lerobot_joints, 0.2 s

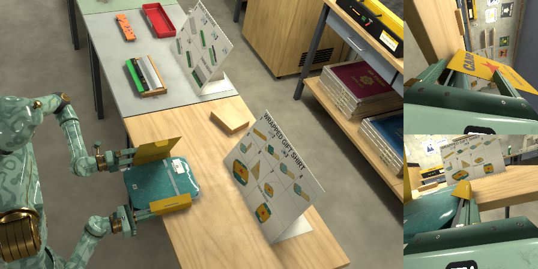R joints 14 16 -47 109 -56 -60 -83, 523 -94 20, 100 -2 0, -2 -100 -1, 0. L joints 67 43 -104 121 -11 -105 27, 534 159 71, 100 -2 0, -1 -38 93, 110. Torso joints 239. Base. Camera 228 -954 1409, 32 61 -72, 92 -37 10
{"right_j1.pos": 13.6, "right_j2.pos": 15.9, "right_j3.pos": -47.1, "right_j4.pos": 108.8, "right_j5.pos": -55.5, "right_j6.pos": -60.1, "right_j7.pos": -83.5, "right_grip.pos": 0, "left_j1.pos": 67.2, "left_j2.pos": 43.1, "left_j3.pos": -103.9, "left_j4.pos": 121.4, "left_j5.pos": -11.2, "left_j6.pos": -105.1, "left_j7.pos": 26.9, "left_grip.pos": 100, "t1.pos": 239.1, "forward.pos": 0.0, "left.pos": 0.0, "turn_left.pos": 0.0}

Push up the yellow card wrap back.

{"right_j1.pos": 13.6, "right_j2.pos": 15.9, "right_j3.pos": -47.2, "right_j4.pos": 108.5, "right_j5.pos": -56.0, "right_j6.pos": -60.0, "right_j7.pos": -83.1, "right_grip.pos": 0, "left_j1.pos": 68.9, "left_j2.pos": 40.0, "left_j3.pos": -106.1, "left_j4.pos": 120.1, "left_j5.pos": -8.5, "left_j6.pos": -108.2, "left_j7.pos": 16.6, "left_grip.pos": 100, "t1.pos": 239.7, "forward.pos": -0.2, "left.pos": 0.0, "turn_left.pos": 0.0}
